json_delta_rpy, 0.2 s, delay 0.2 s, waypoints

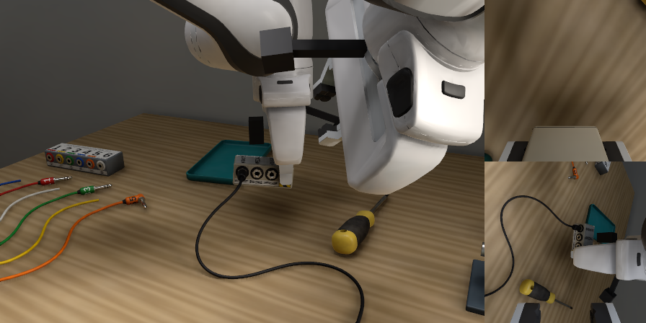R 534 -133 220, 29 71 -64, 59 39 71, 36. L 704 7 67, -8 -6 -100, -85 -52 10, 50. Camera 120 -307 344, 77 52 -37, 54 -84 -4

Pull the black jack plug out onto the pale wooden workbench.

{"right": {"position": {"x": 0.0, "y": -0.1, "z": -0.3}, "rotation": {"roll": -0.4, "pitch": -0.1, "yaw": 0.3}}, "left": {"position": {"x": -11.7, "y": 22.9, "z": 8.5}, "rotation": {"roll": 3.5, "pitch": 6.6, "yaw": 15.6}, "grip": 0.50}}
